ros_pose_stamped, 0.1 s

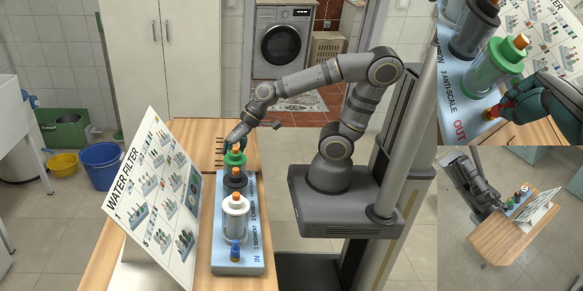R 377 50 96, 1 2 -100, 87 48 2, 3, tips 12 31 104, 20 46 105, 5 49 105. Base. Camera 408 883 684, 2 -84 -55, -100 -2 0
pose: {position: {x: 0.3773, y: 0.0501, z: 0.0956}, orientation: {x: -0.508, y: -0.862, z: -0.014, w: 0.000}}
gripper: {position: 0.0034}
thumb: {thumb_x: 0.0122, thumb_y: 0.0315, thumb_z: 0.1041}
index: {index_x: 0.0196, index_y: 0.0465, index_z: 0.1052}
middle: {middle_x: 0.0046, middle_y: 0.0485, middle_z: 0.1049}
base: {forward: 0.0000, left: 0.0000, turn_left: 0.000}

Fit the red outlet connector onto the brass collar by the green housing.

pose: {position: {x: 0.3780, y: 0.0502, z: 0.0915}, orientation: {x: -0.507, y: -0.862, z: -0.014, w: 0.000}}
gripper: {position: 0.0000}
thumb: {thumb_x: 0.0130, thumb_y: 0.0435, thumb_z: 0.1001}
index: {index_x: 0.0182, index_y: 0.0398, index_z: 0.1025}
middle: {middle_x: 0.0046, middle_y: 0.0427, middle_z: 0.1020}
base: {forward: 0.0000, left: -0.0001, turn_left: 0.000}
